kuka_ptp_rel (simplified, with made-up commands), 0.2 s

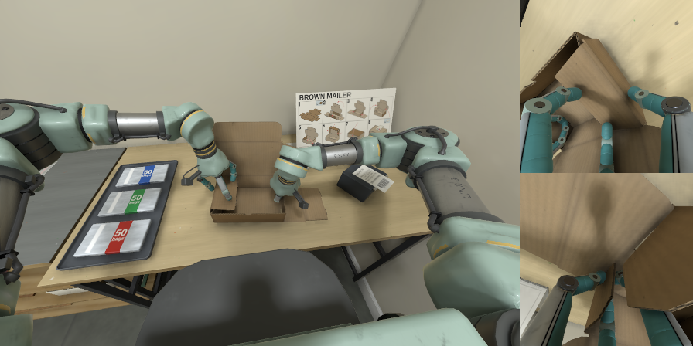R joints 86 36 -99 121 -148 99 154, 479 -140 18, 32 -2 -95, 9 100 1, 0, tips 0 -8 145, 5 4 145, -4 5 145. L joints 101 25 -106 100 -101 82 124, 482 58 80, -3 -16 -99, 23 96 -16, 73, tips 0 44 146, 38 -27 146, -38 -21 146. Torso joints 287. Base. Camera 100 -11 525, 69 -9 -71, -13 -99 0

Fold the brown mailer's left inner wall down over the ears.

R: PTP_REL {A1 0.03, A2 0.03, A3 -0.01, A4 0.13, A5 -0.05, A6 0.05, A7 0.07}
R: GRIP(24.4)
L: PTP_REL {A1 -1.21, A2 2.91, A3 2.39, A4 0.99, A5 2.03, A6 -1.88, A7 -1.33}
L: GRIP(57.2)
L: SET_index({index_x -0.1, index_y 3.2, index_z -1.0})
L: SET_middle({middle_x 0.2, middle_y -1.0, middle_z -0.3})
